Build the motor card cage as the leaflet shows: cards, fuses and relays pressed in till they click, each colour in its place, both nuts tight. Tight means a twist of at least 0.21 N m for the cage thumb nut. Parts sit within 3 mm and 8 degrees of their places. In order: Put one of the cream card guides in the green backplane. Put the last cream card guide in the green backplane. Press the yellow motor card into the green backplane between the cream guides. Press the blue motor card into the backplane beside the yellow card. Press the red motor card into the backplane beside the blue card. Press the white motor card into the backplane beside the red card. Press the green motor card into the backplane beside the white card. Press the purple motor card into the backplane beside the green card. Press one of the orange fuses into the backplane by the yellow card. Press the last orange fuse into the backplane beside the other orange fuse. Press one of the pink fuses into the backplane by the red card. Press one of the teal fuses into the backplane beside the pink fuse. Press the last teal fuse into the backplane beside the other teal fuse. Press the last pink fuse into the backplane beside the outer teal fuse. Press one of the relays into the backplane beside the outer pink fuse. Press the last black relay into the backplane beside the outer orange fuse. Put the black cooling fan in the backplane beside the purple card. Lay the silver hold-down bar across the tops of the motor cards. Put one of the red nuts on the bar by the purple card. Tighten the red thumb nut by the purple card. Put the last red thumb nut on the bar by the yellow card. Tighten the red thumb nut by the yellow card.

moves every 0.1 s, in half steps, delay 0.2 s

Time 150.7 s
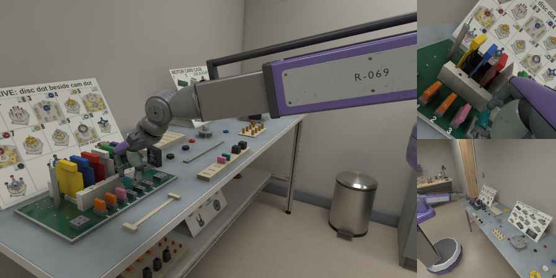C518 R450583418500600500414500551005t516529622i516568623m507532571r492528564l483531557e498527397

hold
hold
R504498502
hold
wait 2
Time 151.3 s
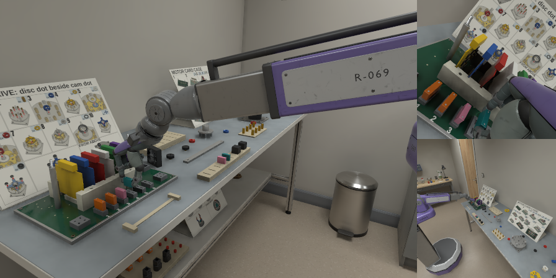C518 R450583418500600500414500551005t516529622i516568623m507532571r492528564l483531557e498527398

R504498501502500502500
R506500499503500504500
R506502497501500506500
R504506499
R502508500
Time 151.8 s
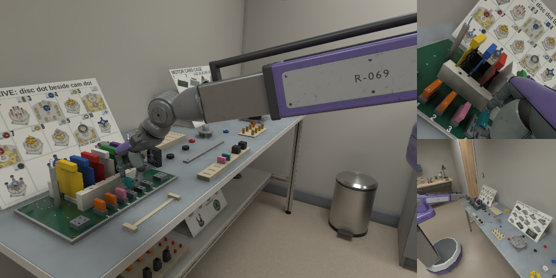C518 R450584418498600502414498551005t516529622i516568623m507532571r492528564l483531557e499527397

R500508502
R500508500
R502508500
hold
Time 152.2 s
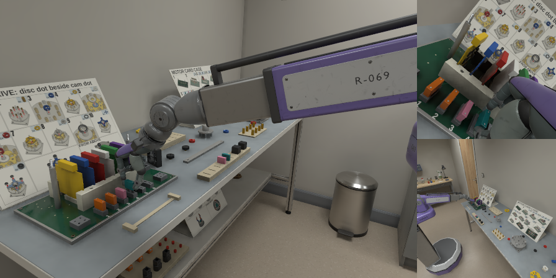C518 R450585418497600501414497551005t516529622i516568623m507532571r492528564l483531557e500529397

hold
Rt501518494i502480495m500501499r500501498
Rt503528488i505469490m500501500r500501499l501500501
Rt504533485i506464487
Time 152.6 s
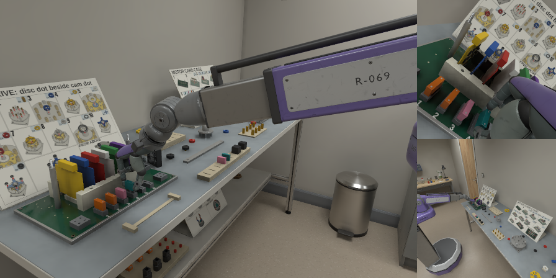C518 R451586418497600501414497551005t516530622i516568623m507532571r492528564l483531557e500530397

R502506500t504533484i507464486
R502512500l501500500
R502514500m500500499
R502516500
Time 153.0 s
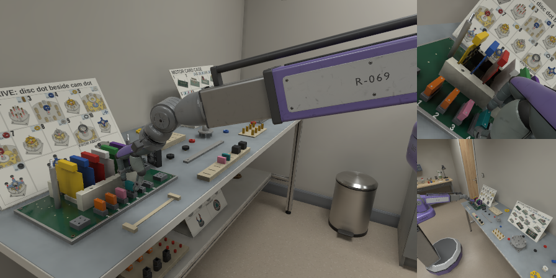C518 R450586418497600502414496551005t515530622i515567623m507533570r492529564l483531557e500530397

R502520502
R502524502
R502518500
R502518500
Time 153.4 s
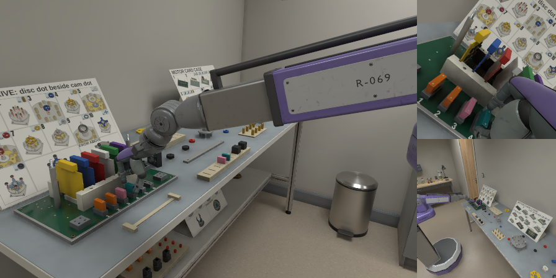C518 R451588418497600502414496551005t515530621i515567623m507533570r492529564l483531557e500531397

R500518502500500498500
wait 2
R502516502t502521492i503478494
R502512502t500504499i500496499r500500499
R502510502t500499500i500501500r500500501l500500501
R500506502r499500500l499500500
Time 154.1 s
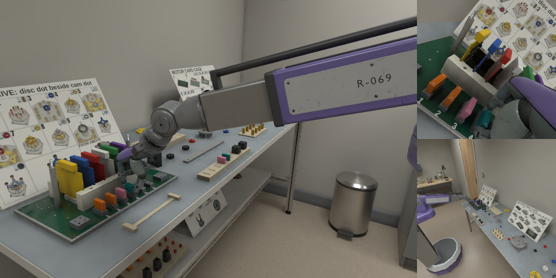C518 R451588418497600502414496551005t515530621i515568623m507533570r492529564l483531557e500532397

R500498502t500499500r499500500l501500500
R502492500i500501500r500500499l501500500
R502474500t500497500i500504500l501500500
R502454502t500492500i500507500m500500503r500500504l500499504
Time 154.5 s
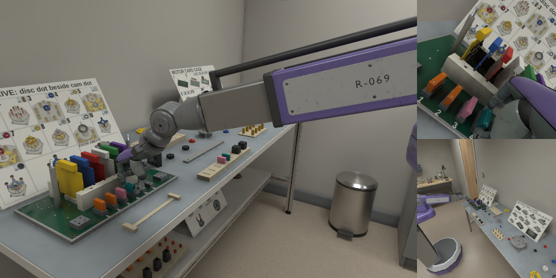C518 R451588418498600502414497551009t515527621i515570623m507533570r492529565l483531557e500531397

R509438507t500492500i500505500m500502511r500499506l500499507
R520432517t500496500i500502500m500501508r499501509l500500507
R538450535i500499500m499502510
R556472554m499502507l500502508
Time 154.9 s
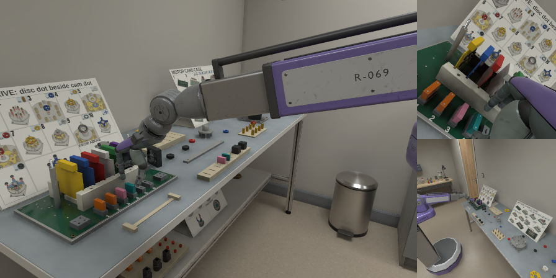C518 R452578419497600502414497551019t515520621i515576623m507533576r492528570l482530561e502521398

R576488570m500502507r500502504
R590498582500500498500m500501503r500501503l500501502
R594502587m500501502r500501502l500501502
R595502589498500498500l500501502
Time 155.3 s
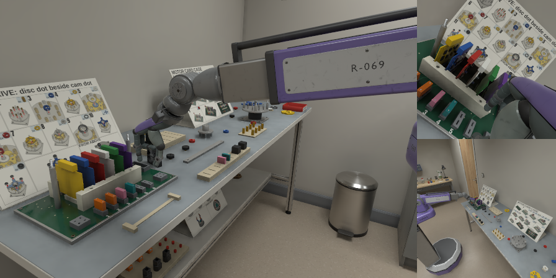C518 R463572429497600502414497551020t515520621i515575623m506535585r491530576l482531568e511518406

R593502589
R593504589
R594504587
R594502587501500496500
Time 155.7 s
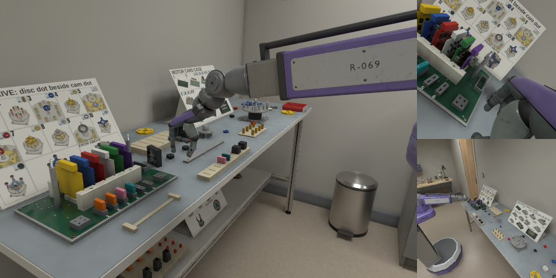C518 R483573449498600501414498551020t515520621i515575623m506536586r491531578l482532570e528518421

R592502584
R588504582
R572512568
R554522549
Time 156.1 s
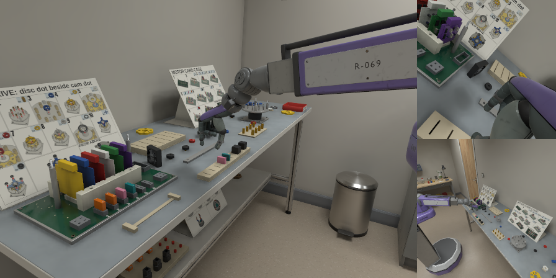C518 R504574468499600500414499550020t515520621i515575623m506536586r491531579l482532570e544519437

R529532526
R513536512
R504524502
hold
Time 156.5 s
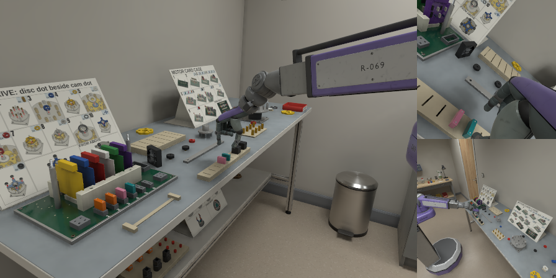C518 R516580479499600500414499550020t515520621i515575623m506536586r491531579l482532570e554524447

hold
hold
hold
hold
R498500498
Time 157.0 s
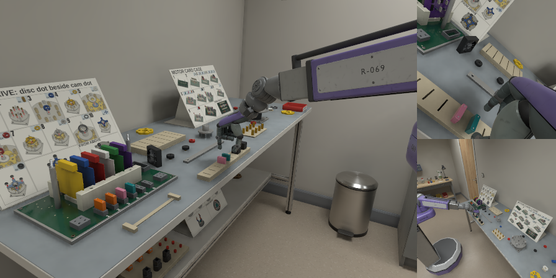C518 R516582479500600500414500551020t515520621i515575623m506536586r491531579l482532570e554525447

hold
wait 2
R500510498
R498524498498502500500
R498528498
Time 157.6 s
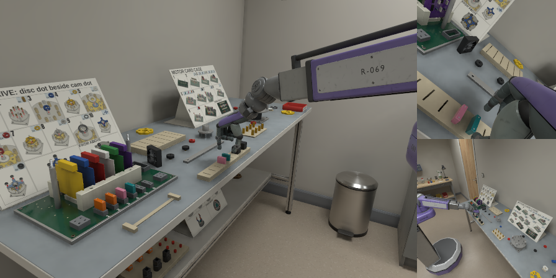C518 R516582479500600500414500551020t515520621i515575623m506536586r491531579l482532570e554525447

R500524498500500498500
hold
R500502500
hold
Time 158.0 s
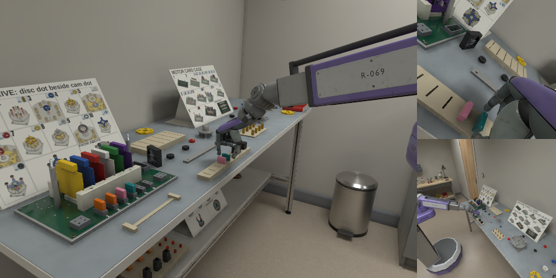C518 R516588479500600500414501551020t515520621i515575623m506536586r491531579l482532570e553530447

hold
R502502498i500499500
R502504498t500504500i500496500
R500502500i500496500
Ri500496500
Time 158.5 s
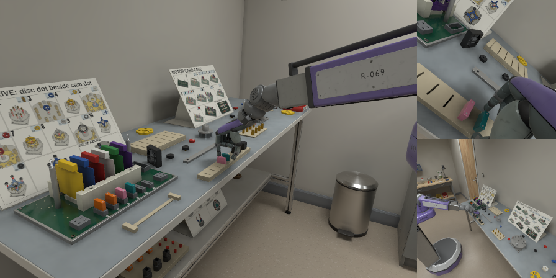C518 R516588479501600500414501551020t515520621i515575623m506536586r491531579l482532570e553530447

Rt500503501i500496500
Rt500503501i500496500
Rt500504500i500495499
Rt500505500i501494500
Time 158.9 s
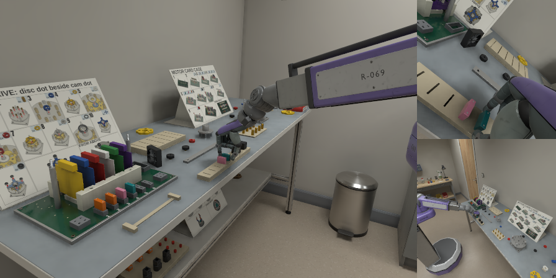C518 R516589479501600500414501551014t515524622i515570623m506536586r491531579l482532570e553531447

Rt500504499i500496500r500500499
Rt501511496i501490498m500499497r500499496l501499498
Rt501518494i502482496m500498496l501499496
Rt502518494i503481496m500498496r500499496l502499496
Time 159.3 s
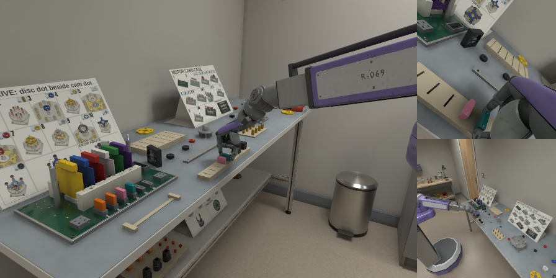C518 R516589479501600500414501551010t515526623i515567623m506536586r491531579l482532570e553531447

Rm500498496r500499496l502499496
R500496500m500498496r500499496l501500496
R502478498t502518494m500499496r500499496l501499496
R500454498m501499496r500499496l501499496
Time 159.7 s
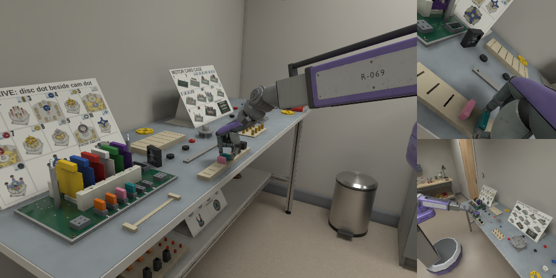C518 R516589479501600500414501551008t515527622i515565623m506534582r492530574l483531565e553531447

R493430493i502483496m501499496r500499496l501500496
R484418484i502484496m500499496r500499496
R469434472m500499496r500499496
R453458458m500500496r500500496l500500499
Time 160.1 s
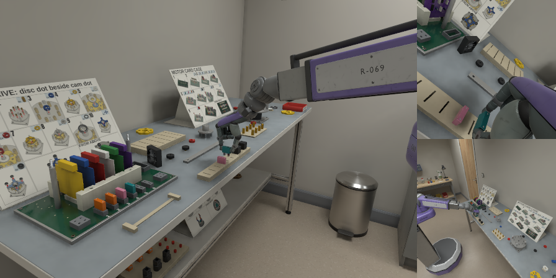C518 R515580478501600500414501551007t515526622i516564623m507532577r492529570l484530560e553523446

R433480441
R417494427
R409500420m500500498r500500497l500501500
R404500417
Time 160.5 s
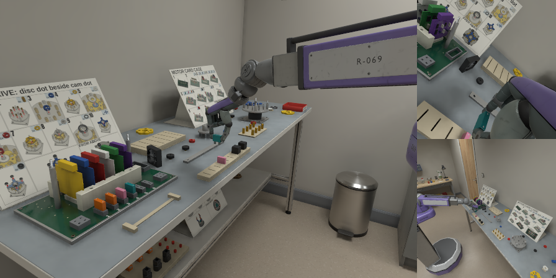C518 R505569469501600500414501551007t515526622i515565623m507532572r492528566l484530557e544515438

R404500417
R402500415
R404500413
R406500415500498502500
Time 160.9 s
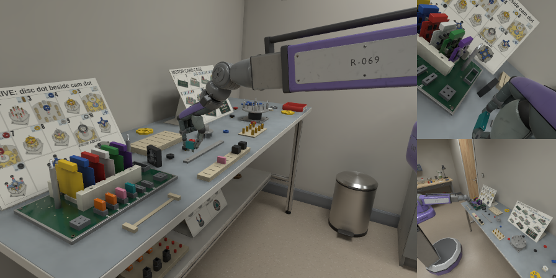C518 R481570449501600500414501551007t515526622i515564623m507532570r492528565l483531556e523515420

R413502422
R424510434
R444530450500500502500
R464550467
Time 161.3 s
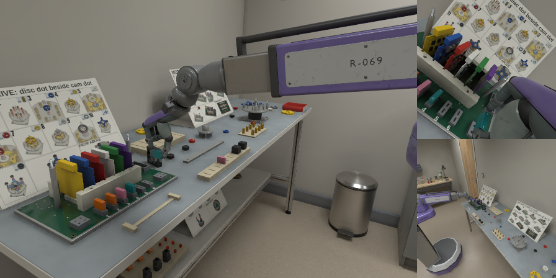C518 R461570431501600501414501551007t515526622i515564623m507532570r492528565l483531556e506516406

R482554484
R495546495
R502526498
hold
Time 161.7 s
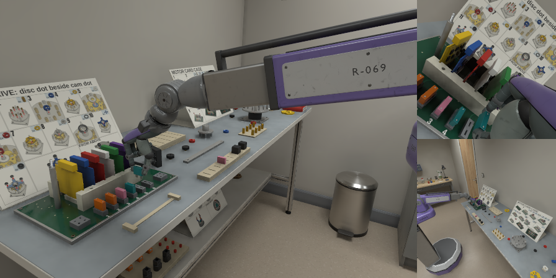C518 R454581425501600501414500551007t515526622i515564623m507532570r492528565l483531556e501525403

hold
hold
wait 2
R502498502
hold
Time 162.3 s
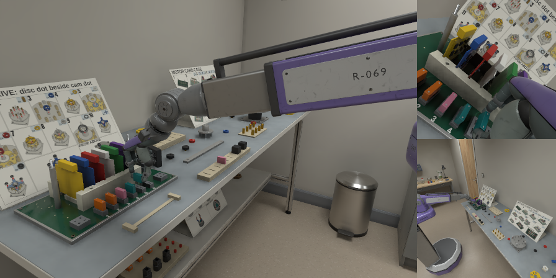C518 R454583425501600501414500551007t515526622i515564623m507532570r492528565l483531556e501526403

hold
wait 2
R504500501498502502500
R504504501
R502506500
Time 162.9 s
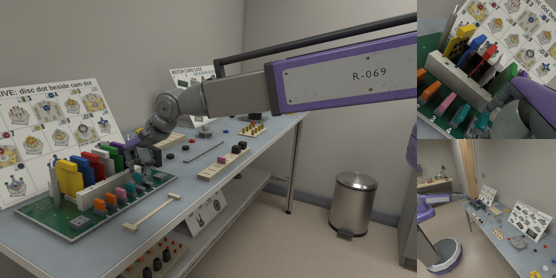C518 R454583425500600500414500551007t515526622i515564623m507532570r492528565l483531556e501526403

R500508500
R502508500
R502508502
R502508502
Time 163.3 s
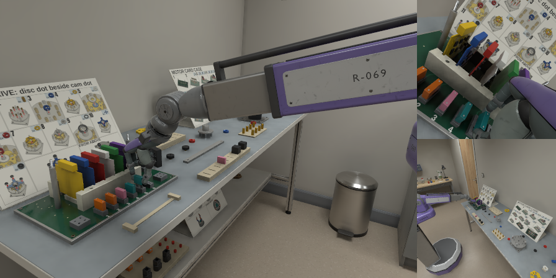C518 R454585425500600500414500552007t515526622i515565623m507532570r492528565l483531556e502528403

hold
hold
hold
Rt503526490i504478493r500501498
Rt504535484i506468488
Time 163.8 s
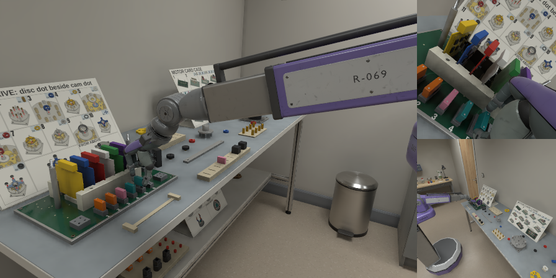C518 R454586425500600500414500552007t515526622i515564623m507532570r492528565l483531556e502529404

Rt505535483i506467487
R500506500t504536483i506465486
R500512500
R500516500
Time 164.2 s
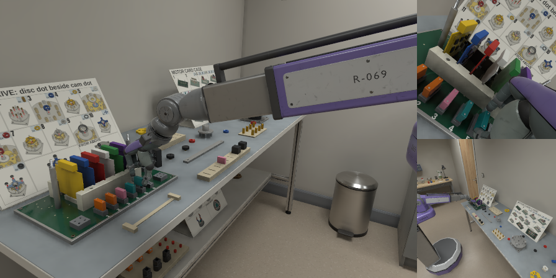C518 R454586425500600500414500552006t515528622i515565623m507532570r492529564l483531556e502529404

R502518500
R502520502500500500500
R500518502
R500518502
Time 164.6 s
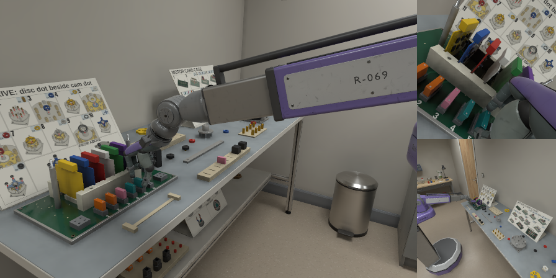C518 R454587425500600500414500552006t515528621i515565623m507532570r492529564l483531556e502531403

hold
R500518502
hold
Rt504530487i506469489
R500516502t501513496i502486497r500500499
R500514502t500499500i500501500r500500501l500500501
R502510502r499500500l500500499
R502504502r500500499l500500499
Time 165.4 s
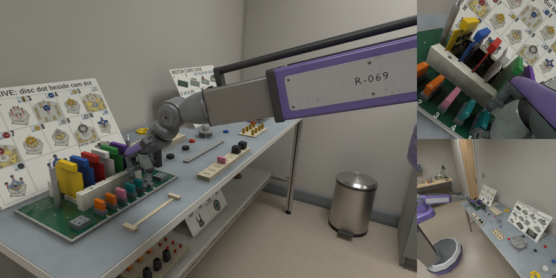C518 R454588425499600500414499552006t515528621i515565623m507532570r492529564l483531556e501531403

R502496500t500500499i500501500r500500499l501500500
R500494500t500499500i500502500l500500501
R500476500t500495500i500506500m500500503r500500503l500500503
R502456500t500494500i500507500m500502506r499501505l500500504
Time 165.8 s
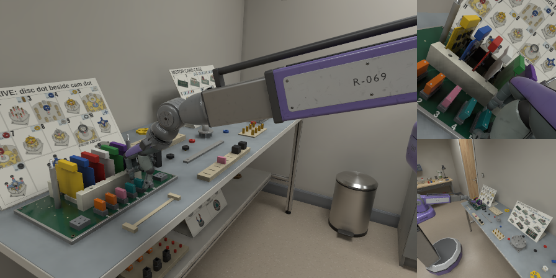C518 R454589425500600500414500552010t515525622i515568623m507532570r492529564l483531556e502531403

R509442505t500495500i500505500m500501506r499501505l500500506
R518436514t500499500m499503510l500500509
R535450529m499502508r500501503l500500505
R555470543m499503505r500501503
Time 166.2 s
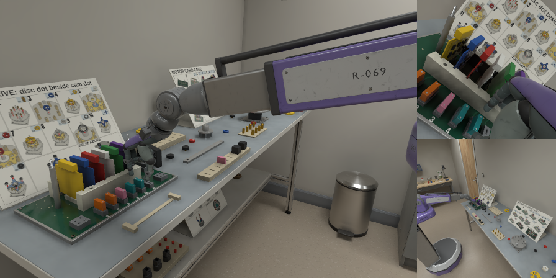C518 R455580426500600500414500552019t515520621i515574623m507533575r492530569l483531560e502524404

R575488560m500501503r500501503l500501502
R592500572m500501503r500501503l500501502
R599504579r500501503l500501502
R600502581m500501502l500501502
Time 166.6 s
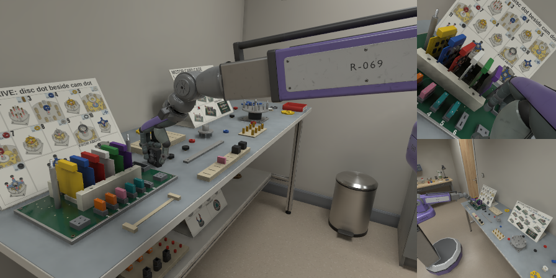C518 R466573435499600500414500552020t515520621i515575623m506536583r492531574l482531565e513518411

R598502581m500500502r500500502l500500504
R600504581l500500504
R599504579
R595504575
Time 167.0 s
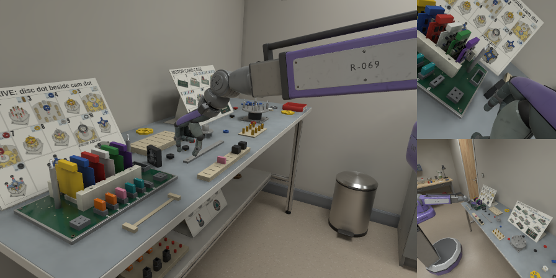C518 R490574454499600499414499551020t515520621i515575623m506536587r492532577l482532569e536519428

R579510563
R558518548
R537530529
R517536512
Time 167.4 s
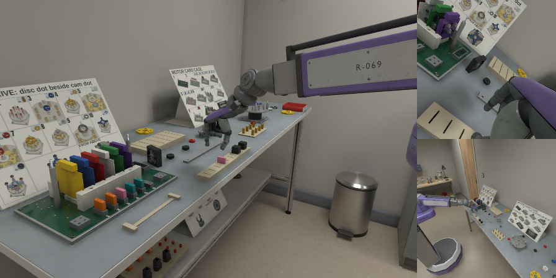C518 R507575468499600499414499551020t515520621i515575623m506536587r492532578l482532570e547520437

R506526503
R502510500502498498500
hold
R500498500500500500500
